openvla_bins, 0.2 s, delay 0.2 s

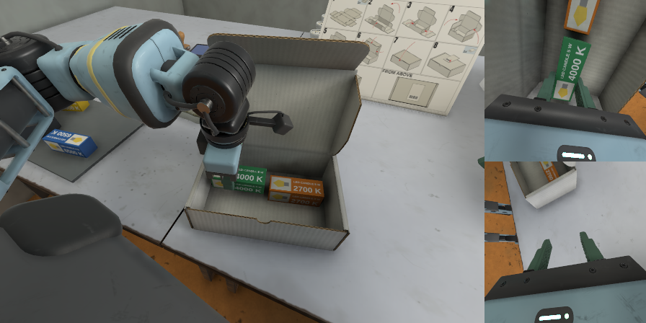R 339 23 288, -46 43 77, 38 -69 62, 55. L -22 25 431, 2 57 82, -15 82 -56, 36. Base. Head 33 48. Camera 1143, 0 -67 -74

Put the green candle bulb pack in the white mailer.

128 128 128 128 128 128 128 128 130 131 128 128 128 63 128 128 128 128 128
